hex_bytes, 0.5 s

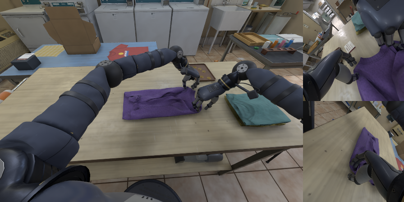R 250 436 347, 2 100 0, -100 2 -9, 27, tips 15 26 124, 24 68 125, 6 68 125, -10 40 66, -22 40 59. L 220 433 503, 4 100 0, -100 4 -9, 29, tips 15 -25 124, 23 -69 125, 6 -69 125, -9 -40 66, -21 -39 60. Base. Head 18 48. Camera 1313, 0 74 67, 100 0 0

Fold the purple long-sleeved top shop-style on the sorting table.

800800800800800800B6280080080080080280D8008008008008008008008008007F97FA81C6B17E0801B0B800800800800800800800800800800800800800800800800800800800800
